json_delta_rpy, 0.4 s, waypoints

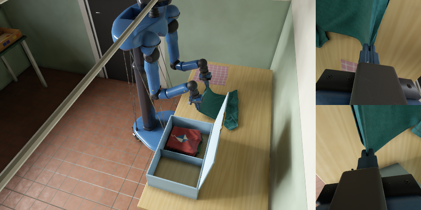R 426 -201 101, 25 0 -97, 97 0 25, 3. L 431 86 99, 25 0 -97, -97 0 -25, 3. Base. Camera 683 -1527 1469, -29 65 -70, 93 35 -7

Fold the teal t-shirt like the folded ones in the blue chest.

{"right": {"position": {"x": 47.9, "y": -0.8, "z": 60.3}, "rotation": {"roll": -0.3, "pitch": -8.1, "yaw": 0.0}, "grip": 0.01}, "left": {"position": {"x": 45.3, "y": 0.7, "z": 60.7}, "rotation": {"roll": 0.0, "pitch": -7.9, "yaw": 0.0}, "grip": 0.01}}
